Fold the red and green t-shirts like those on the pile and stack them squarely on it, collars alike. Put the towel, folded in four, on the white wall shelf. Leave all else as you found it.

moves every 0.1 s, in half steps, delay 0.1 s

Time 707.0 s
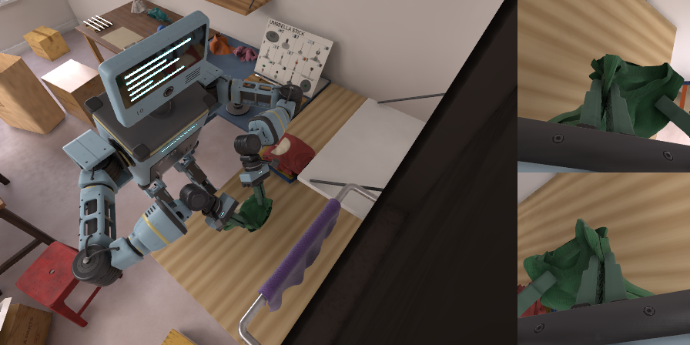C554 R478722360563577497445543428005e384688312 L492723379520577440445458428007e522690477

R463486539503498503500 L461486538503502503500
R461488541 L460488539503502503500
R461490543503498503500 L460490542501502504500
R464492541 L463492539501500504500
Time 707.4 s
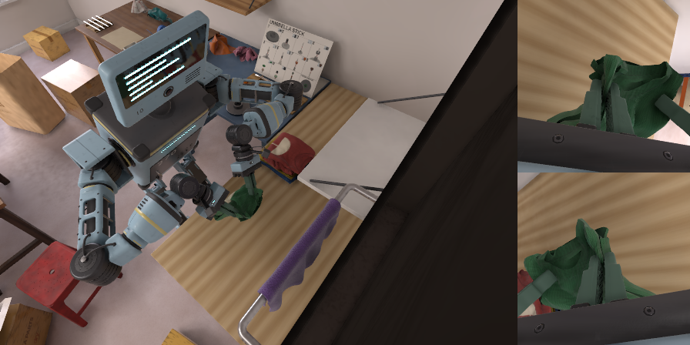C554 R469719369562578499445543428005e384686312 L483720388518578441445458428007e522687480

R477496525501498501500 L477496522
hold
L500500500
L500500500
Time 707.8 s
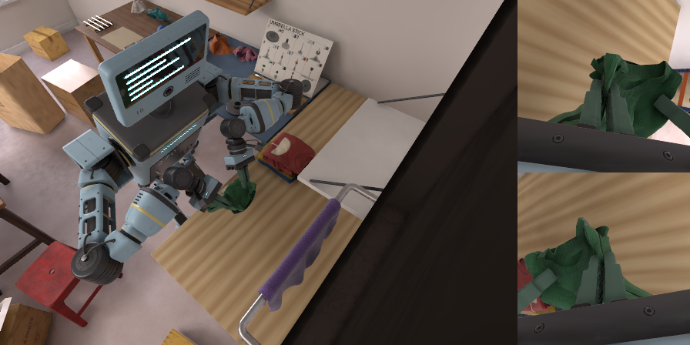C554 R464718374561579501446543428005e385685312 L478719393517579441446457427007e522686480

hold
hold
hold
R501494501 L500494500
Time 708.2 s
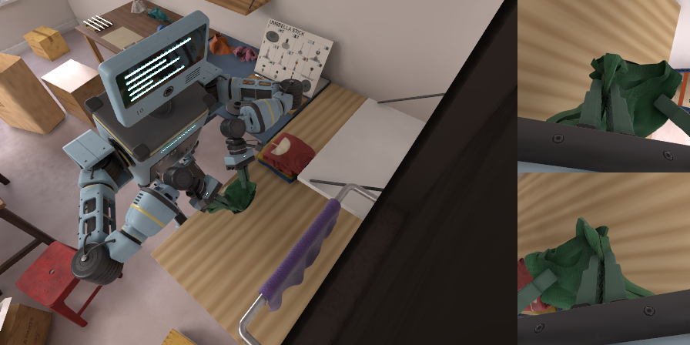C554 R464718374561579501446543428005e385685312 L478719393517579441446457427007e522686481

R501482501e503498503 L500482500e496500499
R500464500499500499500e501494507 L500464500499502499500e493494499
R500450500e500486508 L500450500e492482500
R500448500e498478510 L500448500e492472500
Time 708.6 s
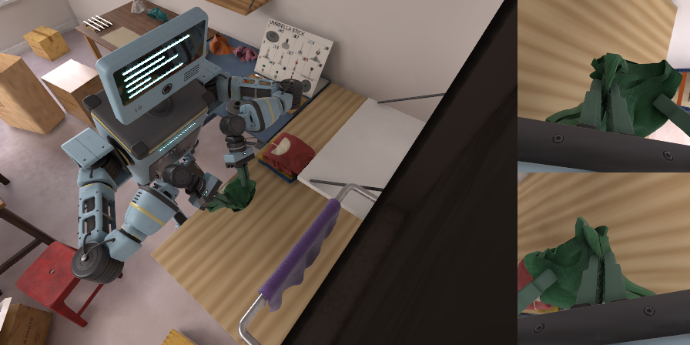C554 R465714374562579500446543427005e386684313 L478714393517579441445457428007e522685480

R499454499e494472508 L500456500500498500500e490468501
R499456499e493468510 L500458500e490466504
R500458500499500499500e493466510 L500458500499500499500e489466508
R500462500e490466510 L500462500e489466511
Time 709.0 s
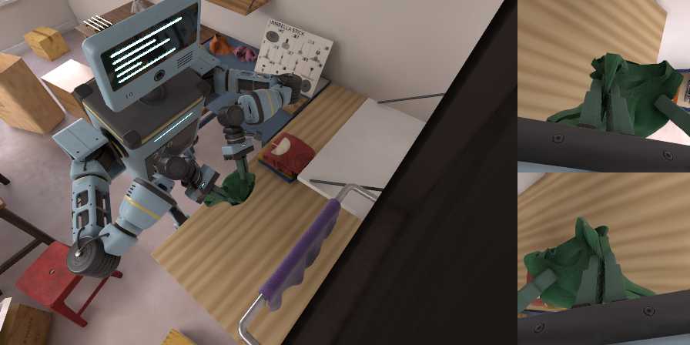C554 R464704374562579500446543427005e385678314 L478705393518579441446458428007e520678481

R500466500e489468511 L500464500e487466513
R500464500e487468513 L500464500e484464513
R500470500501500501500e484472515 L500470500501500501500e483468514
R500486500e481480515 L501486501503500503500e481478518
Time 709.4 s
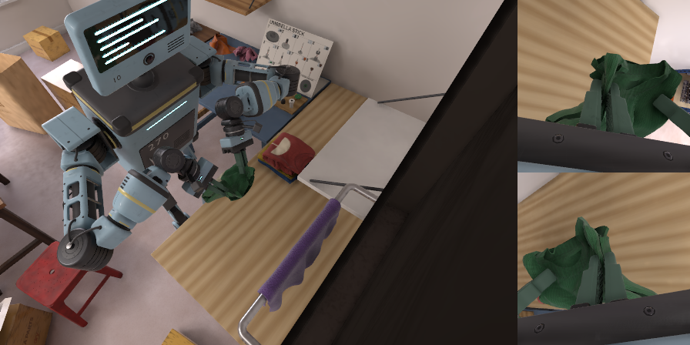C554 R464695374562578500446542427005e382671317 L478695393518578440445457428007e517670483

R500502500503500503500e487498510 L501502501e489498511
R500508500 L500508500501500501500
L500506500
hold
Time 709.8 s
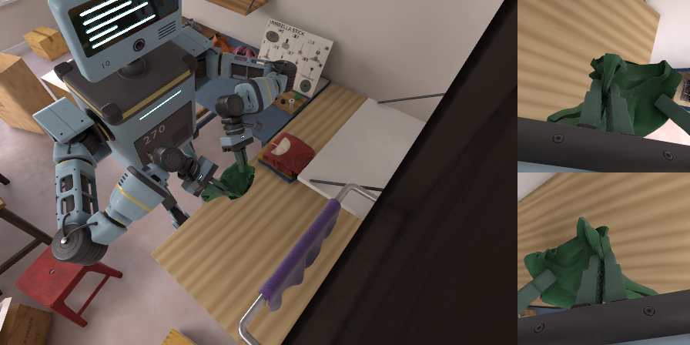C554 R464694374560580501445542428005e380670319 L478695393517580442446458427007e514669485

hold
hold
hold
hold
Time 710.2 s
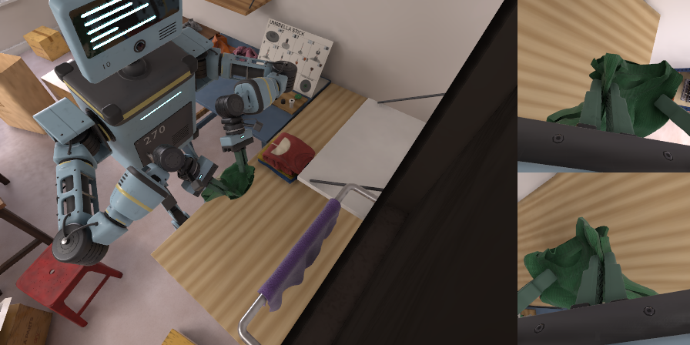C554 R464694374561579501446542428005e380669319 L478694393517579442446458427007e515669485

B502503507
B505508522
B509514539
B512520553
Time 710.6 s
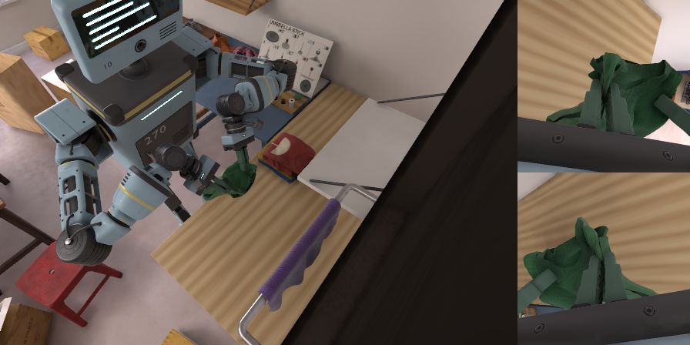C554 R467693377561579503448543426005e385669319 L481694396519579442448458426007e515668489

B514524562
B515525566
B514524563
B512520554
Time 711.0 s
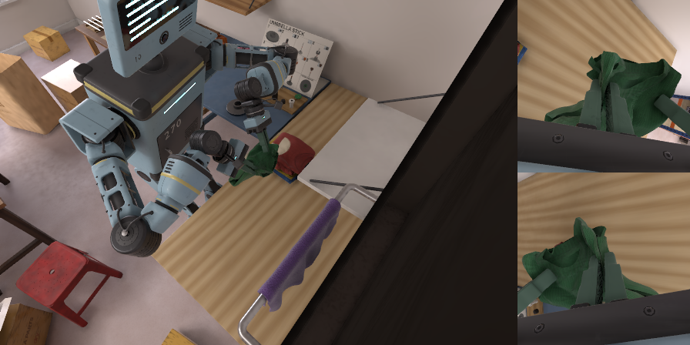C554 R488694394560579512459542419005e419669326 L498694415527579445460458419007e517668516

B509515541
B505509524
hold
hold
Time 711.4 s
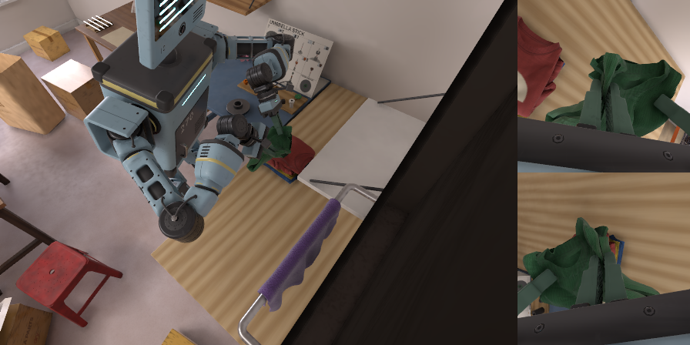C554 R505694414557580520472542414005e443669334 L512694436535579450473458414007e515668535

hold
hold
hold
hold
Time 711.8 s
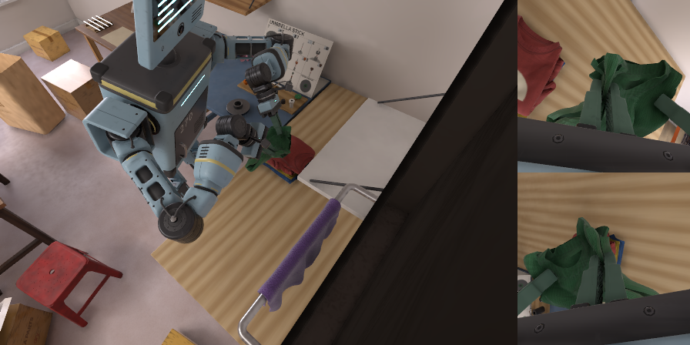C554 R504693413557579521472543414005e442669334 L511694436535579450472458414007e515668535

hold
hold
R500500500 L500500500
hold
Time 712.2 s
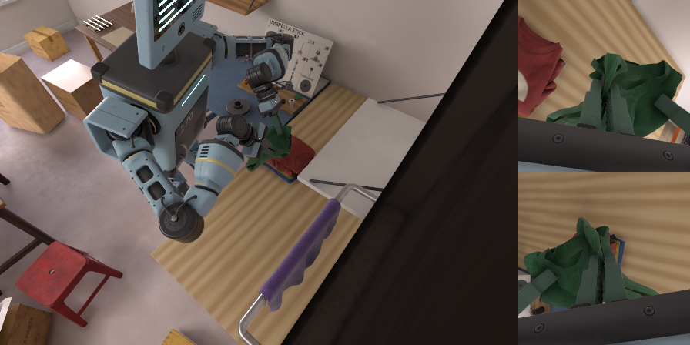C554 R504694414557579521472543414005e442669334 L511694436535579450472458414007e515668535

hold
R504500518500504500500 L508500517500504500500
R508502537500506500500 L515502536501508501500
R512504547500508500500 L519502545500510503500
R512504547500508500500 L518504544499510501500
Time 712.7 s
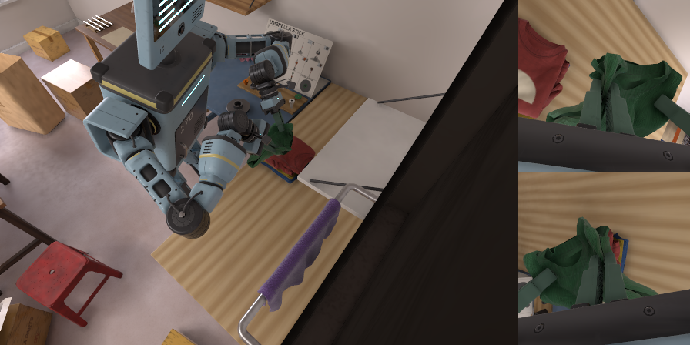C554 R505694417558579519470543415005e446669337 L513694439533580450470458414007e514668540

R509504544500508500500 L515506541500510500500
R507504541500508500500 L514506540501510501500
R505506542500508500500 L514506540501508501500
R505508542500508500500 L514508540501508501500
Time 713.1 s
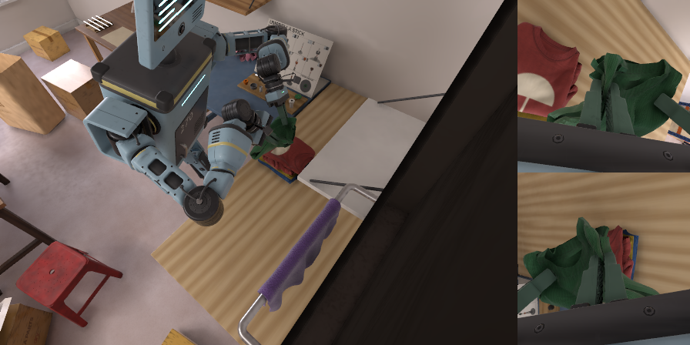C554 R507695428558580515463542417005e455670346 L517695450528580447463458417007e509669553

R504508544501508501500 L512508541501510501500
R502508545501510501500 L511508543500510503500
R499510548501510501500 L508508543500510503500
R499512548501508501500 L505510542501512501500
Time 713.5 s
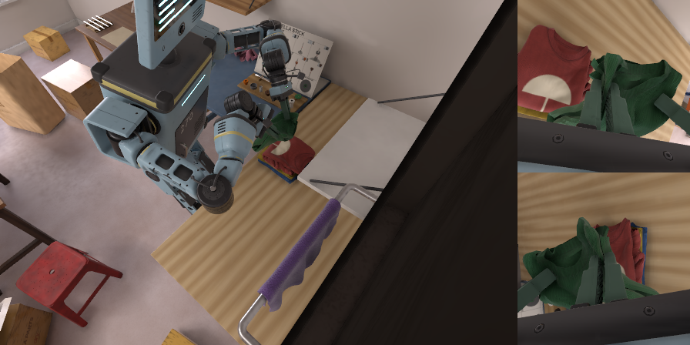C554 R508697438558580511457542420005e462670356 L519697459523580445458458420007e504668563

R497512545501508501500 L505514542501512501500
R495514544501510501500 L505516540501510501500
R497516540501510501500 L504516535501510501500
R498520535501508501500 L504518533501512501500
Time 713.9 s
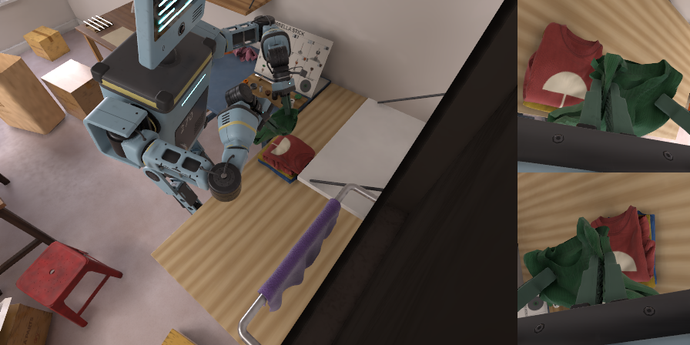C554 R507700448558581508451542424005e468672367 L520700467518581444452458423007e497668572

R500524528501506501500 L504526527501510501500
R501530524501506501500 L504532521501508501500
R500540520501504501500 L503538517501506501500
R501542513501504501500 L503542511501506501500
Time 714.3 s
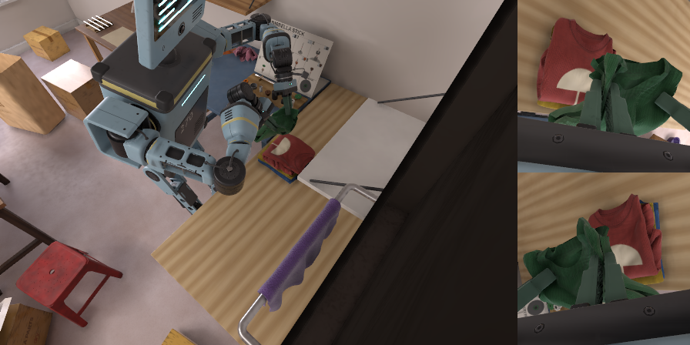C554 R507706454557582506447542426005e470674374 L521706473513582444447458426007e492668577

R504540504 L506542503501504501500
R511536494501500501500 L513536496501502501500
R519534485 L520534486
R526532478501500501500 L526532480501500501500e520510478
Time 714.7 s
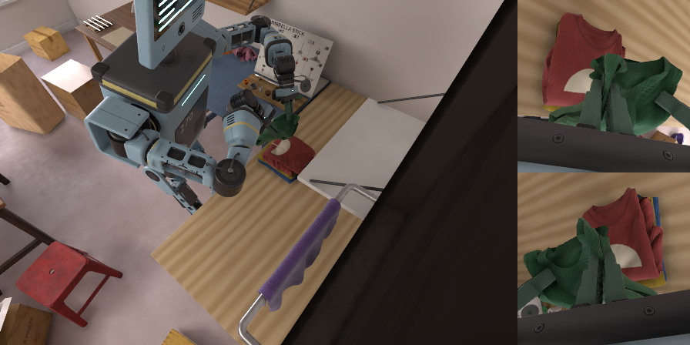C554 R509715454557582506446542427005e469679375 L523714473511582444445458427007e492671577

R529532478501500501500 L527532479
R529532478501500501500 L529530478501502501500
R526532480501500501500 L526534480
R524534482503498503500 L523536483501500501500
